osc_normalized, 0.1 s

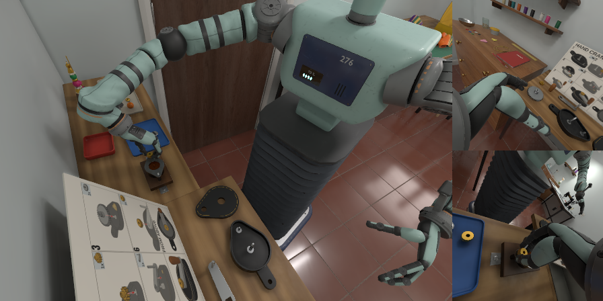R 512 -261 61, 0 1 -100, -60 80 1, 14, tips 14 25 105, 20 51 105, 5 52 105. L 340 323 154, 54 -71 -45, -72 -67 19, 81, tips 13 10 103, 18 -89 104, 3 -89 105. Base. Camera 682 184 601, -50 -42 -76, -71 70 8

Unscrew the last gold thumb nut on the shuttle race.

[-0.002, -0.001, -0.005, -0.001, 0.000, -0.299, 0.60, -0.002, -0.013, 0.003, -0.001, 0.013, -0.001, 0.000, 0.010, -0.002, 0.000, 0.000, 0.000, 0.000, 0.000, 0.000, -1.00, 0.000, 0.000, 0.000, 0.000, 0.000, 0.000, 0.000, 0.000, 0.000, 0.000, 0.000, 0.000]
